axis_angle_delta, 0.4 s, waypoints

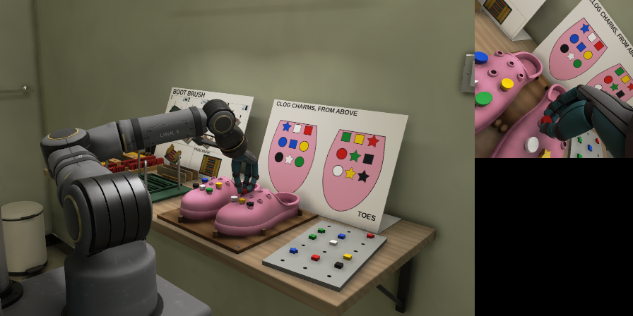R 515 154 91, 0 0 -100, 100 0 0, 10, tips 13 26 105, 21 49 106, 5 49 105. Base. Camera -238 -530 420, 71 67 -24, 69 -72 3

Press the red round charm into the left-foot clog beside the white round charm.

position: 0.0 0.0 -0.3; gripper: 0.0; thumb: 0.0 0.8 -0.2; index: -0.1 -0.6 -0.2; middle: 0.0 -0.3 -0.1
base: 0.0 0.0 0.0
